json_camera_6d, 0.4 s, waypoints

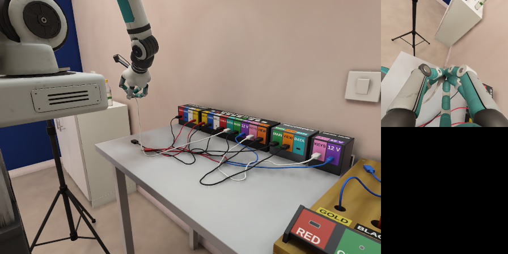R -241 -144 957, -37 48 80, 93 10 37, 15, tips 0 -13 145, 12 -4 144, 8 11 144, -8 18 146, -18 -10 146. Base. Camera 350, -3 -96 -29
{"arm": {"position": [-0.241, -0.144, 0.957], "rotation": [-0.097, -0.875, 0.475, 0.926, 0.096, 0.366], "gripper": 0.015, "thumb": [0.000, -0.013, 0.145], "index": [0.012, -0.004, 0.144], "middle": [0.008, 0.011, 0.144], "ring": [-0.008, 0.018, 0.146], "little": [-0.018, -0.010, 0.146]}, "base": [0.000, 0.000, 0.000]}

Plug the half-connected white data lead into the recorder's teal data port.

{"arm": {"position": [-0.235, -0.162, 0.885], "rotation": [-0.307, -0.852, 0.423, 0.790, 0.020, 0.612], "gripper": 0.008, "thumb": [0.000, -0.013, 0.145], "index": [0.012, -0.004, 0.144], "middle": [0.008, 0.011, 0.144], "ring": [-0.009, 0.012, 0.145], "little": [-0.016, -0.005, 0.145]}, "base": [0.000, 0.000, 0.000]}
